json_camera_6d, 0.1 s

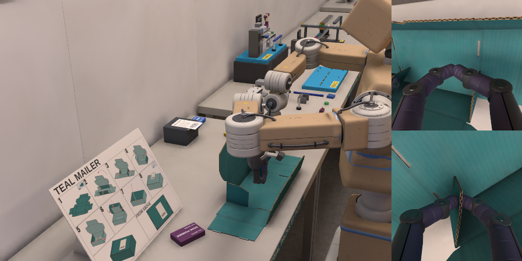R 237 117 1719, -16 92 37, -86 6 -50, 0, tips 0 -5 144, 0 8 146. L 213 157 1510, 23 74 63, -39 67 -64, 0, tips 0 2 143, 0 -7 146. Base. Camera 1662, -3 -92 -40
{"right": {"position": [0.237, 0.117, 1.719], "rotation": [0.482, 0.398, -0.780, -0.862, 0.055, -0.504], "gripper": 0.000, "thumb": [0.000, -0.005, 0.144], "index": [0.000, 0.008, 0.146]}, "left": {"position": [0.213, 0.157, 1.510], "rotation": [0.890, 0.097, -0.445, -0.391, 0.666, -0.635], "gripper": 0.000, "thumb": [0.000, 0.002, 0.143], "index": [0.000, -0.007, 0.146]}, "base": [0.000, 0.000, 0.000]}

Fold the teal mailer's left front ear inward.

{"right": {"position": [0.238, 0.125, 1.724], "rotation": [0.482, 0.394, -0.782, -0.863, 0.062, -0.501], "gripper": 0.000, "thumb": [0.000, 0.017, 0.131], "index": [0.000, -0.027, 0.123]}, "left": {"position": [0.233, 0.172, 1.462], "rotation": [0.870, 0.060, -0.489, -0.386, 0.701, -0.600], "gripper": 0.000, "thumb": [0.000, -0.004, 0.140], "index": [0.000, 0.012, 0.136]}, "base": [0.000, 0.000, 0.000]}
